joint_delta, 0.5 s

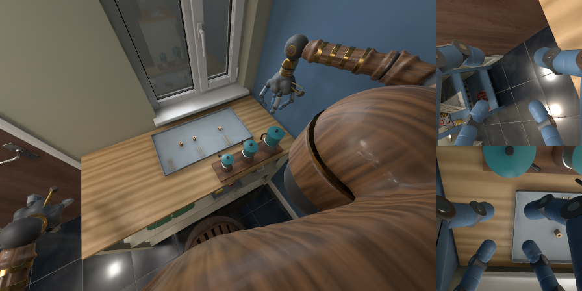R joints 94 94 -93 114 93 -85 -26, 494 -591 318, -1 0 -100, 70 72 0, 60, tips 0 -39 179, 40 0 179, 0 40 179, -40 0 179. L joints -68 -49 71 127 11 -73 120, 561 577 154, 59 40 -71, 28 -92 -29, 90, tips 0 55 179, 54 0 179, 0 -55 179, -54 0 179. Torso joints 466. Base. Head -29 57. Camera 97 -35 858, 48 -26 -84, -48 -88 0

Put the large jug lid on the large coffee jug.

R497502498498500505500499t500500500i499500500m500500500r500500500 L500501499498499502500501i500500500m500500500r500500500 T502 B500500500
